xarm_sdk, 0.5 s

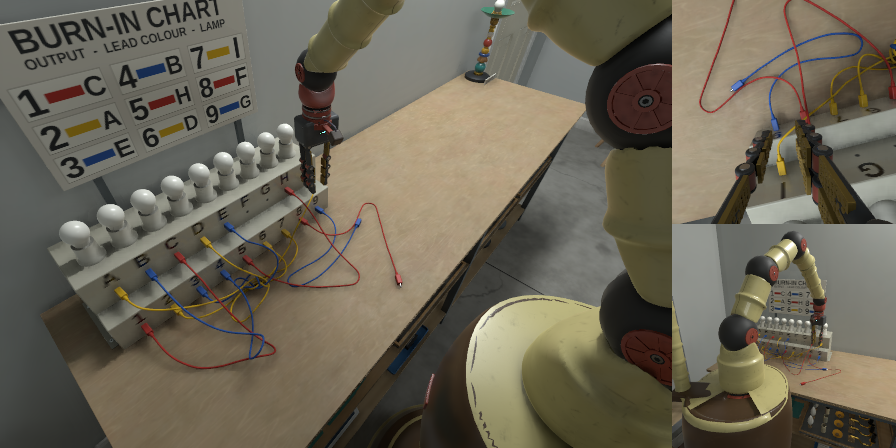R 602 -333 161, 2 -1 -100, 51 86 0, 31. Base. Camera 279 290 688, 28 -66 -70, -91 -41 2
arm.set_servo_cartesian([601.6, -332.6, 160.7, 179.8, 1.2, 149.3])
arm.set_gripper_position(201)
base.move(0.0, 0.0, 0.0)

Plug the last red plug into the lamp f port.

arm.set_servo_cartesian([507.6, -371.3, 115.3, 179.4, 0.5, 106.3])
arm.set_gripper_position(282)
base.move(0.1, 0.0, 0.0)
